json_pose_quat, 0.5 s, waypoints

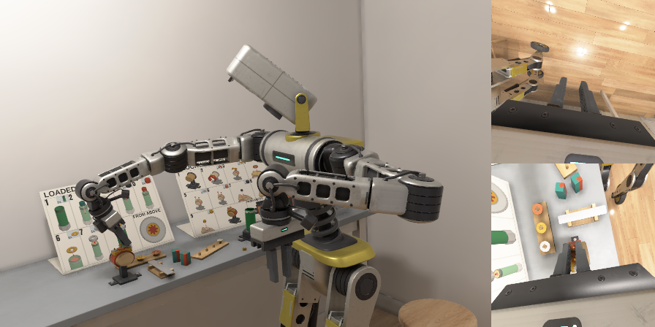R 526 -303 126, -45 -7 -89, -16 99 0, 11. L 340 331 192, 0 0 -100, 99 13 0, 25. Base. Camera 843 1194 645, -45 -87 -20, -88 47 -8
{"right": {"position": [0.526, -0.303, 0.126], "rotation": [0.232, 0.076, -0.970, 0.018], "gripper": 0.011}, "left": {"position": [0.340, 0.331, 0.192], "rotation": [0.001, -0.661, -0.750, 0.001], "gripper": 0.025}, "base": [0.000, 0.000, 0.000]}

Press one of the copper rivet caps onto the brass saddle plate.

{"right": {"position": [0.525, -0.303, 0.116], "rotation": [0.238, 0.075, -0.968, 0.019], "gripper": 0.000}, "left": {"position": [0.340, 0.331, 0.193], "rotation": [-0.001, -0.665, -0.746, -0.002]}, "base": [-0.001, 0.000, 0.000]}
